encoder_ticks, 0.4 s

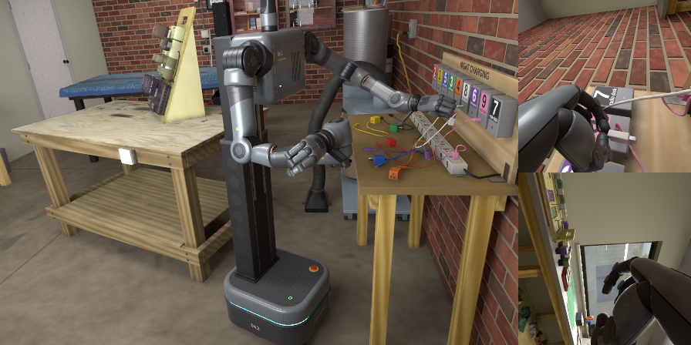R joints 2 13 0 99 -73 -105 33, 385 -487 1055, -59 -65 -49, 45 -76 47, 16, tips 17 24 107, 26 69 109, 6 44 75, -13 40 67. L joints 20 62 -44 91 -85 -24 103, 671 259 1040, 89 24 -40, -44 71 -55, 0, tips 16 -37 108, 24 -50 109, 6 -44 71, -13 -41 62. Torso joints 756. Base. Camera 843 -1241 1438, -54 75 -39, 83 56 -8
2072,2194,2047,3172,1213,852,2422,16,17,24,107,26,69,109,6,44,75,-13,40,67,2280,2759,1552,3079,1085,1777,3218,0,16,-37,108,24,-50,109,6,-44,71,-13,-41,62,756,0,0,2048

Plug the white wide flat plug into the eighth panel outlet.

2072,2194,2047,3172,1213,852,2422,16,17,24,107,26,69,109,6,44,75,-13,40,67,2287,2761,1555,3069,1053,1764,3288,0,18,-41,106,24,-45,106,6,-44,71,-13,-41,62,756,0,0,2048
